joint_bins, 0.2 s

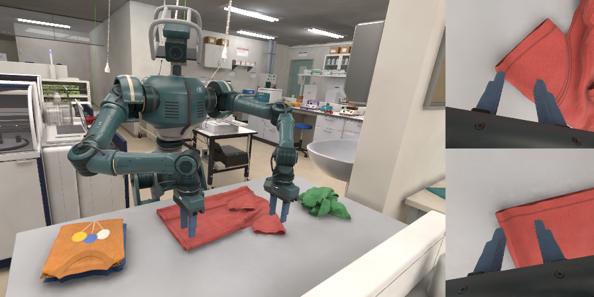R joints 55 33 -64 92 -118 95 141, 479 -157 855, 1 2 -100, -100 0 -1, 41. L joints 85 23 -106 68 -88 71 -45, 556 143 857, 1 0 -100, -100 1 -1, 40. Torso joints 414. Base. Camera 1056 -455 1292, -79 55 -27, 56 83 6

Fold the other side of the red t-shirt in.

129 124 127 117 128 126 122 94 124 120 129 112 130 128 120 94 128 128 128 128
